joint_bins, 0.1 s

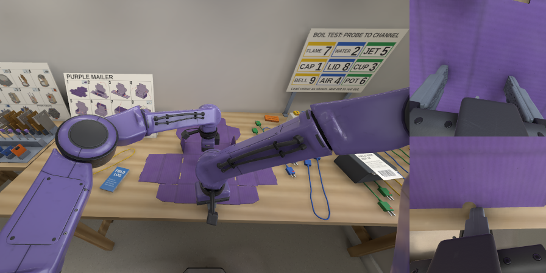R joints 146 5 46 122 -22 -53 73, 335 -21 13, -5 0 -100, 15 -99 0, 0. L joints 112 2 58 66 -31 -86 -13, 558 -12 15, 0 0 -100, -100 2 0, 92. Torso joints 649. Base. Head 0 43. Camera 129 1 521, 73 0 -68, 0 -100 0

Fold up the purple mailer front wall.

129 128 129 130 129 128 129 0 128 128 128 128 128 128 128 250 128 128 128 128 128 128
